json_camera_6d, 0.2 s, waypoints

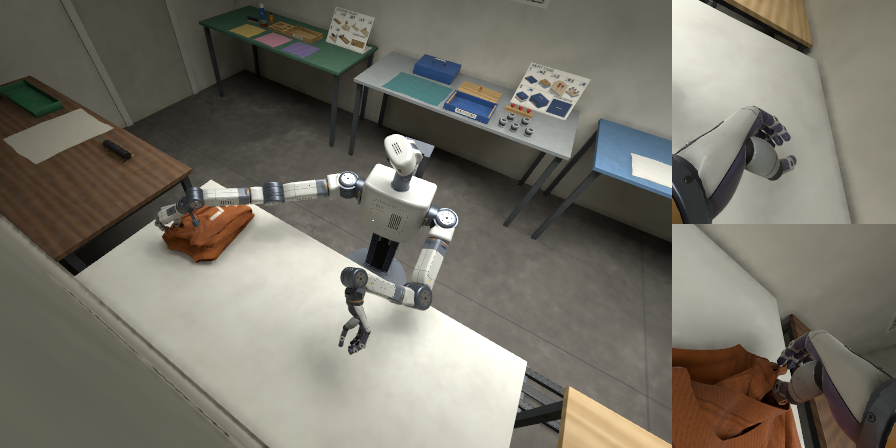R -739 14 1343, -40 45 80, -83 19 -52, 24, tips 14 28 124, 21 67 126, 3 68 127, -13 65 122, -29 68 110. L 35 398 982, -57 81 -10, -81 -58 -8, 24, tips 15 -27 124, 21 -66 125, 4 -67 125, -12 -67 122, -28 -69 109. Base. Camera 1183, 7 -63 -77
{"right": {"position": [-0.739, 0.014, 1.343], "rotation": [0.384, 0.873, -0.302, -0.832, 0.185, -0.522], "gripper": 0.024, "thumb": [0.014, 0.028, 0.124], "index": [0.021, 0.067, 0.126], "middle": [0.003, 0.068, 0.127], "ring": [-0.013, 0.065, 0.122], "little": [-0.029, 0.068, 0.110]}, "left": {"position": [0.035, 0.398, 0.982], "rotation": [0.124, -0.034, -0.992, -0.811, -0.579, -0.081], "gripper": 0.024, "thumb": [0.015, -0.027, 0.124], "index": [0.021, -0.066, 0.125], "middle": [0.004, -0.067, 0.125], "ring": [-0.012, -0.067, 0.122], "little": [-0.028, -0.069, 0.109]}, "base": [0.000, 0.000, 0.000]}

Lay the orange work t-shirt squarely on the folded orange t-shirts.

{"right": {"position": [-0.741, 0.016, 1.342], "rotation": [0.385, 0.867, -0.318, -0.818, 0.161, -0.552], "gripper": 0.038, "thumb": [0.016, 0.021, 0.125], "index": [0.021, 0.073, 0.125], "middle": [0.004, 0.073, 0.125], "ring": [-0.013, 0.073, 0.121], "little": [-0.028, 0.073, 0.109]}, "left": {"position": [0.035, 0.398, 0.982], "rotation": [0.124, -0.035, -0.992, -0.811, -0.579, -0.081], "gripper": 0.024, "thumb": [0.015, -0.027, 0.124], "index": [0.021, -0.066, 0.125], "middle": [0.004, -0.067, 0.125], "ring": [-0.012, -0.068, 0.122], "little": [-0.028, -0.069, 0.109]}, "base": [0.000, 0.000, 0.000]}
